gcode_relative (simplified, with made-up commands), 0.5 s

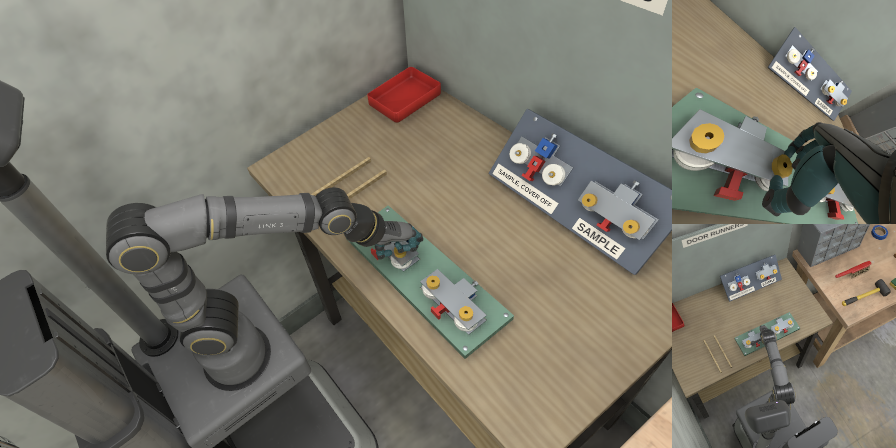R 432 -112 43, -1 1 -100, 91 -40 -2, 16, tips 14 19 91, 14 59 92, 6 36 60. Base. Camera 102 -608 891, 25 59 -77, 80 -57 -17

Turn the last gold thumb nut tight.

G91 G1 X-0.2 Y0.2 Z0.3 A-0.2 B-0.1 C51.8 S16.1
M100 (middle) 0.0 0.0 1.9
